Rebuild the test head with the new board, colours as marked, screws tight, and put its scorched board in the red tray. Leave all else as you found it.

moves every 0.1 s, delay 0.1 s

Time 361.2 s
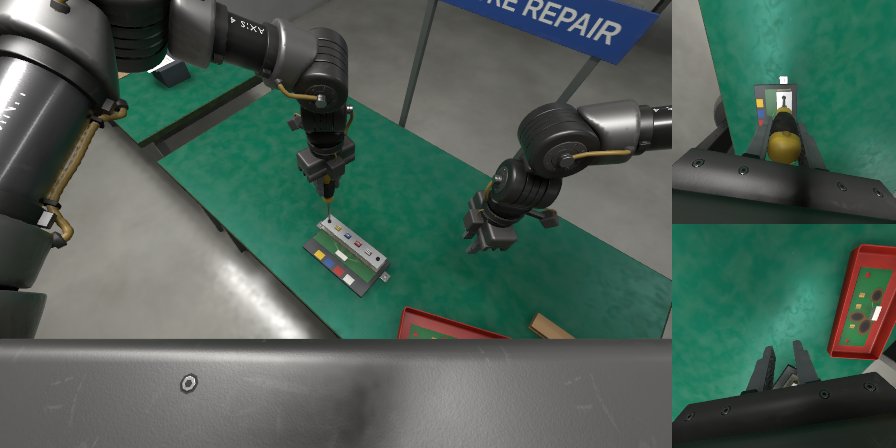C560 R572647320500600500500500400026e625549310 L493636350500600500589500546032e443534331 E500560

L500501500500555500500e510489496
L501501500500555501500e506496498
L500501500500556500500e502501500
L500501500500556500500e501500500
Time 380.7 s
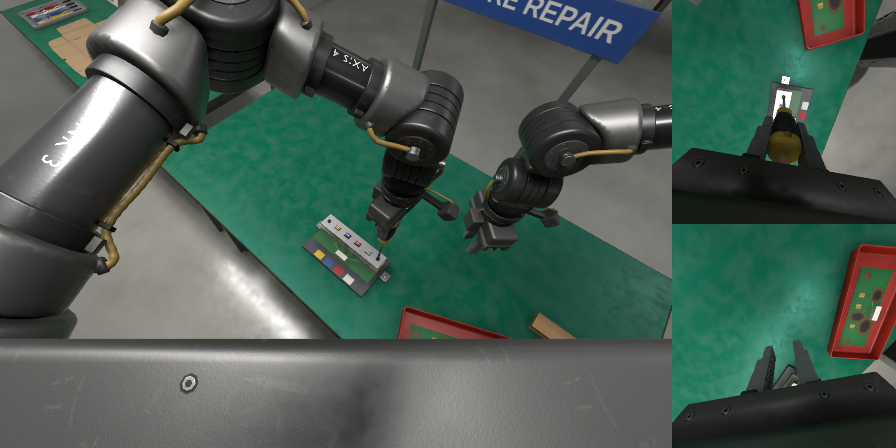C560 R572646319500600500500500400026e625549309 L524634321500600499437499423031e470536324 E500560

L500500500500441500500
L500500500500442500500e497506502
L500500501500442500500
L500499500501442500500e500499500
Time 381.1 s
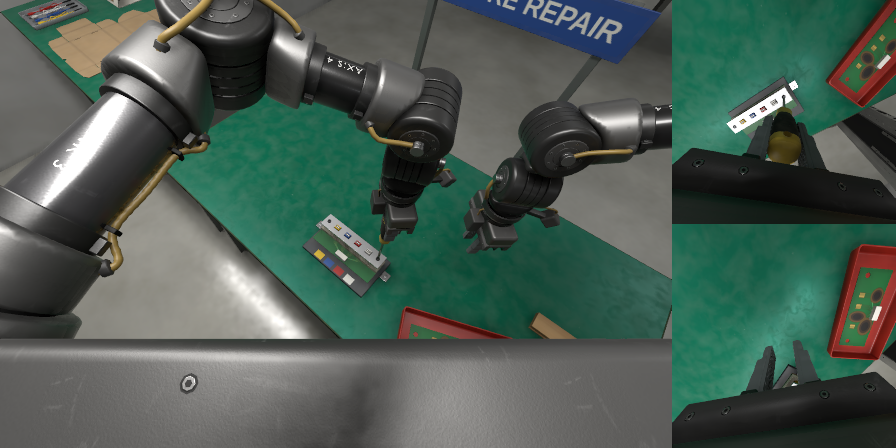C560 R572646319500600500500500400026e625549309 L525634321500600500515500401031e468541325 E500560

L499499500500441500500e500499500
L499500499500442500500e502498499
L499500499500442500500e500501500
L500500500500442500500e502500499
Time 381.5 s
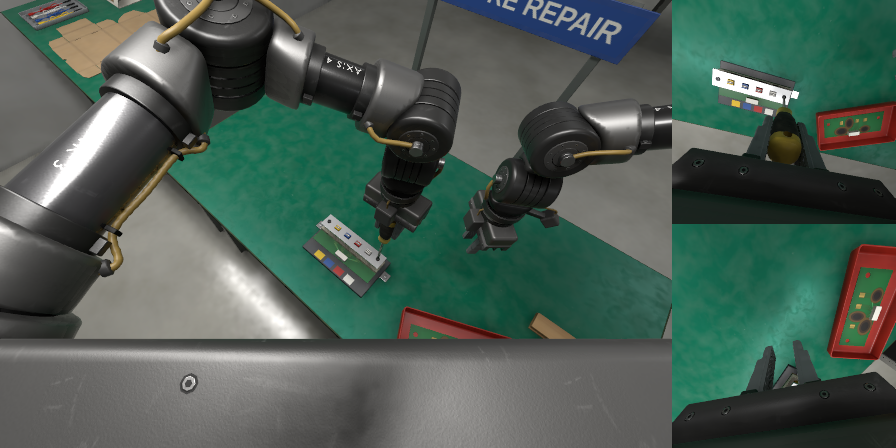C560 R572646320500600500499500400026e625549309 L524634322500600500583500444031e468542325 E500560

L500499500500442500500e500501500
L499499500500441500500e500500500
L499500499500442500500e500502500
L499500500500442500500e501497499
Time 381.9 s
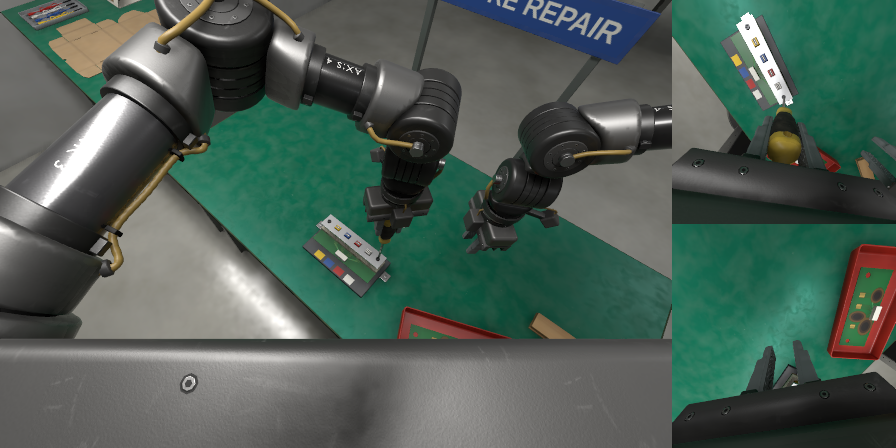C560 R572646319500600500500500400026e624549309 L524634321500600500597500524031e468542325 E500560

L500500499500441500500
L500499499500441500500e500499500
L500500499500441500500e500499500
L499500500500444500500e501496499
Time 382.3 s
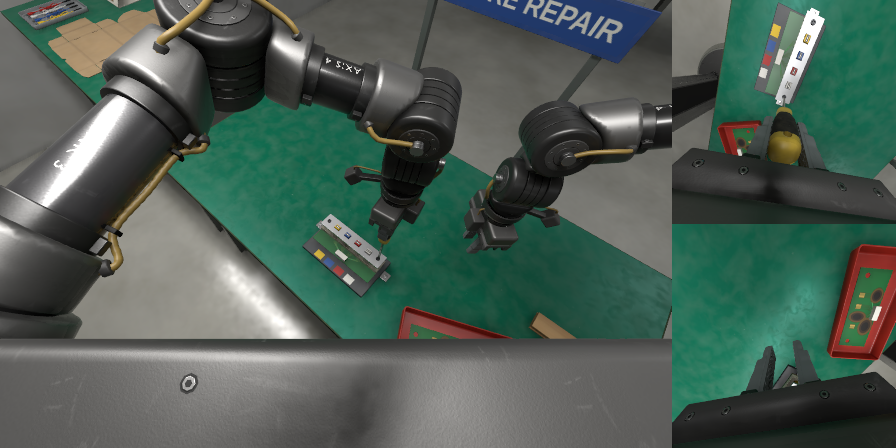C560 R572646319500600500500500400026e625549309 L524634321500600500548500588031e468542325 E500560

L499503499500458500500
L500504500500478500500
L500504500500510500500
L500502500499538500500
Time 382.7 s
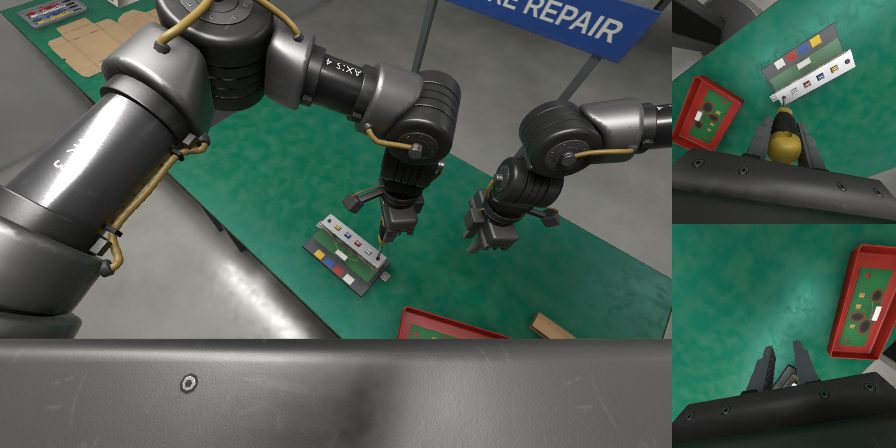C560 R572646319500600500500500400026e625549309 L524634321500600500490500600031e468542326 E500560

L500501500500553500500
L500501500500557500500
L500501500500557500500
L500501500500556500500
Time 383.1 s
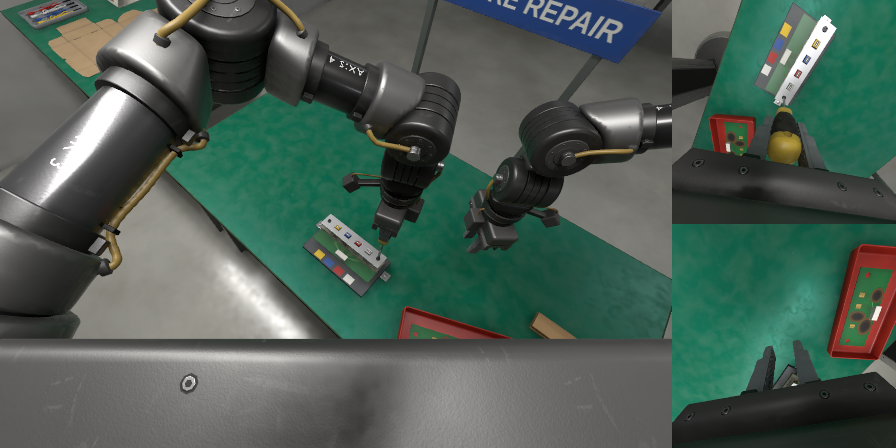C560 R572646320500600500500500400026e625549309 L524635322500600500551500586031e469539325 E500560

L500501500500556500500
L500501500500556500500e505494497
L500501500500556500500
L500501500500556500500e500499500
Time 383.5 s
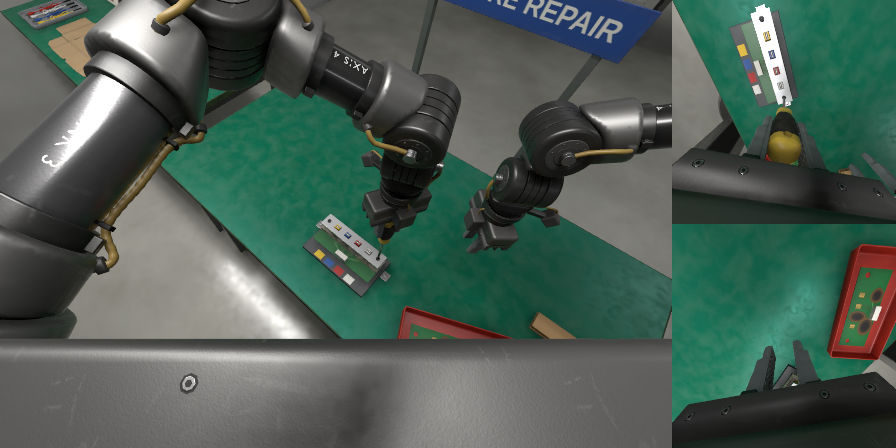C560 R572646320500600500500500400026e625549309 L524635322500600500597500523031e471534323 E500560

L500501500500556500500e501503500
L500501500500556500500e499503501
L500501500499556500500
L499501500499555500500e500500500
